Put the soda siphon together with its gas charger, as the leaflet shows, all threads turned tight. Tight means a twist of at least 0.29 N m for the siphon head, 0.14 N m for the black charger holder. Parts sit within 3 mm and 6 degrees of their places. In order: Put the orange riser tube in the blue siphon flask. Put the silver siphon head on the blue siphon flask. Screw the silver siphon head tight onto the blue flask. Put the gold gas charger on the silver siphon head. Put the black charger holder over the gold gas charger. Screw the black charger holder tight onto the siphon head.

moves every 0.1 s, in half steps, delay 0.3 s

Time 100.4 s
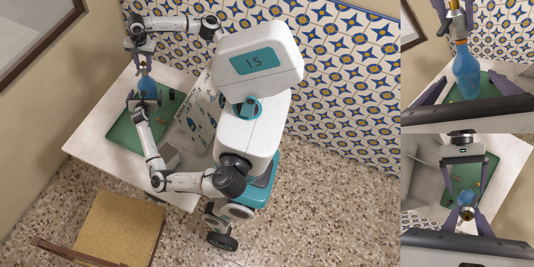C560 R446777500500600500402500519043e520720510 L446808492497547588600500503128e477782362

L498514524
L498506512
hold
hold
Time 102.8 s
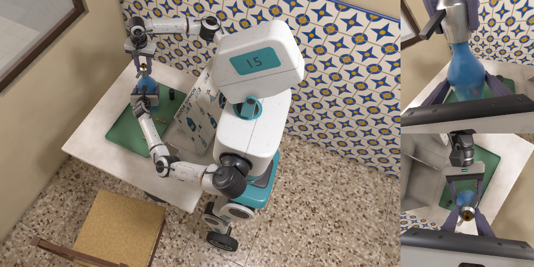C560 R446781500499600500402499519043e520722511 L445814503497547588600500504096e481779377

R500500500500530500500
R500500500499564502500e503492502
R500500500499586502500
R500500500500598500500
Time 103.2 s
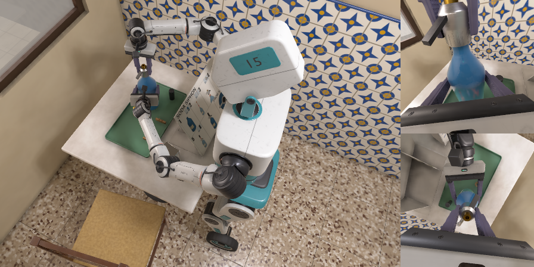C560 R445782500500600500402500519043e520723511 L445814503497547588600500504096e481779377

R500500500500602500500
R500500500499604502500
R500500500499604502500
R500500500500604500500
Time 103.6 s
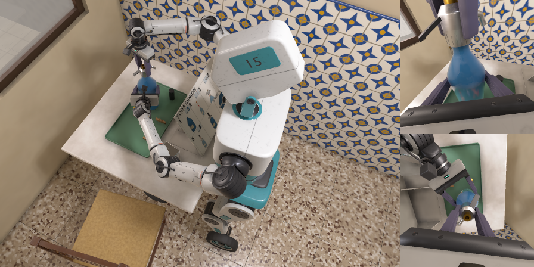C560 R445783500500600500429500571043e520721510 L445814503497547588600500504096e481779377

R500500500500604500500
R500500500500604500500
R500502500500604500500
R500502500500604500500e506490499
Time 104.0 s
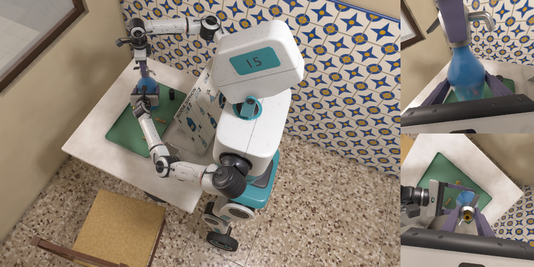C560 R445783500499600500500500600043e520721511 L445814503497547588600500504096e481779376

R500502500500604500500
R500502500500604500500
R500502500499604502500
R500502500499606502500
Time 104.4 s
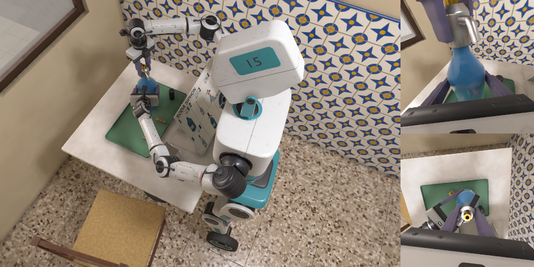C560 R445783500500600501571500571043e520720510 L445814503497547588600500504096e481779377

R500502500500606500500
R500502500500604500500
R500502500499604502500
R500502500499602502500
